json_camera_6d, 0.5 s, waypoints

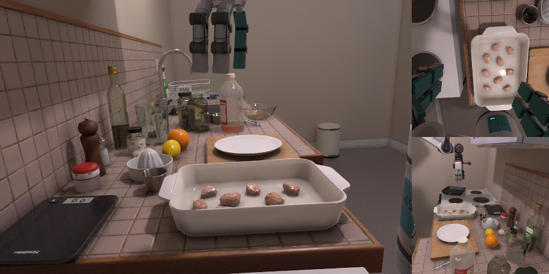R 25 -101 448, -2 96 27, 29 -26 92, 120. Camera 291, -7 -97 -25
{"arm": {"position": [0.025, -0.101, 0.448], "rotation": [-0.958, -0.093, 0.272, 0.287, -0.259, 0.922], "gripper": 0.120}}

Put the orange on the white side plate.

{"arm": {"position": [0.013, -0.154, 0.627], "rotation": [-0.772, -0.305, 0.557, 0.625, -0.206, 0.753], "gripper": 0.120}}
